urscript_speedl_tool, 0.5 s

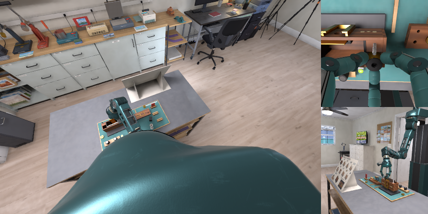R -299 737 316, -2 100 -1, 100 2 -7, 22, tips 0 -19 152, 17 10 153, -17 10 153. Base. Camera 858, 0 87 50, 100 0 0

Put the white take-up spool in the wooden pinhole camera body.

speedl(in_tool([0.000, 0.000, 0.000, 0.00, 0.00, 0.00]), a=5)
rq_move(203)
set_thumb([0.000, -0.006, 0.000])
set_index([0.005, 0.004, 0.000])
set_middle([-0.007, 0.004, 0.000])
set_base([0.000, 0.000, 0.000])
